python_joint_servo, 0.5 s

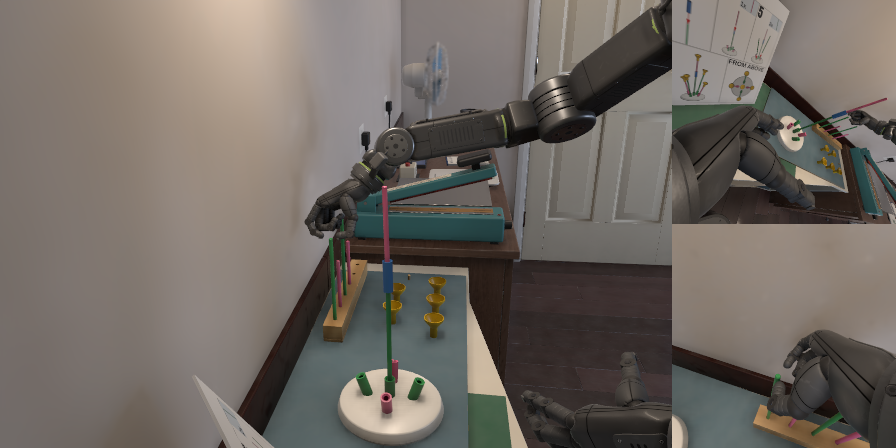R joints 18 49 -15 69 68 -39 21, 574 -441 159, 21 45 -87, 91 -42 0, 12, tips 14 22 90, 15 57 91, 5 37 62, -9 34 55, -18 33 50. L joints -9 10 -4 106 71 -66 35, 397 49 191, -22 -96 -15, -88 13 45, 81, tips 13 10 103, 18 -89 104, 3 -90 105, -11 -90 102, -24 -88 86. Torso joints 890. Base. Camera 678 455 533, -12 -93 -36, -99 15 -5
right.servo_j([0.308, 0.856, -0.269, 1.213, 1.186, -0.677, 0.361])
right.gripper.move(0.012)
right.move_thumb(0.014, 0.022, 0.090)
right.move_index(0.015, 0.057, 0.091)
right.move_middle(0.005, 0.037, 0.062)
right.move_ring(-0.009, 0.034, 0.055)
right.move_little(-0.018, 0.033, 0.050)
left.servo_j([-0.156, 0.178, -0.063, 1.853, 1.239, -1.158, 0.619])
left.gripper.move(0.081)
left.move_thumb(0.013, 0.010, 0.103)
left.move_index(0.018, -0.089, 0.104)
left.move_middle(0.003, -0.090, 0.105)
left.move_ring(-0.011, -0.090, 0.102)
left.move_little(-0.024, -0.088, 0.086)
torso.move(0.890)
base.move(0.000, 0.000, 0.000)

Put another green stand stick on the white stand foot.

right.servo_j([0.315, 0.830, -0.280, 1.189, 1.172, -0.659, 0.353])
right.gripper.move(0.009)
right.move_thumb(0.014, 0.025, 0.090)
right.move_index(0.015, 0.054, 0.091)
right.move_little(-0.018, 0.033, 0.049)
